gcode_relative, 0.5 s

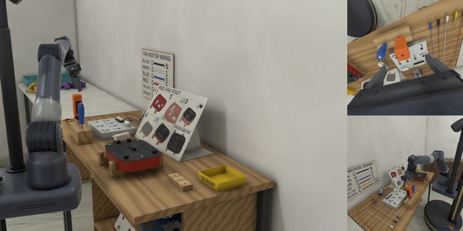R 204 597 263, 26 4 -97, -13 99 1, 106. Base. Camera 144 -1387 617, 26 93 -25, 96 -27 0

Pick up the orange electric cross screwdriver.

G91 G1 X-0.4 Y-3.7 Z-76.5 A0.3 B-0.2 C0.7 S64.5
